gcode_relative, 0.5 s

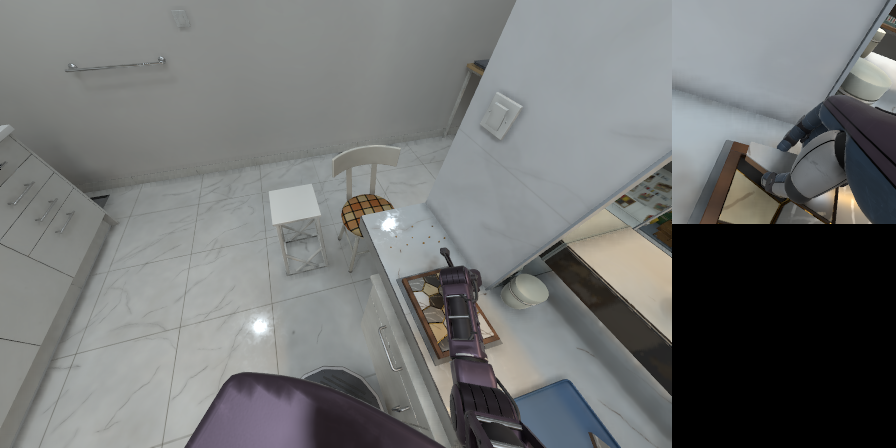R 566 -201 53, 35 14 -93, 44 -90 2, 12, tips 12 23 104, 13 57 105, 5 38 54, -9 35 48, -18 35 43. Base. Camera 120 29 727, 56 25 -79, 41 -91 0

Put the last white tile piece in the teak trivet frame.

G91 G1 X1.5 Y3.1 Z-1.1 A-0.1 B0.2 C0.3 S0.0
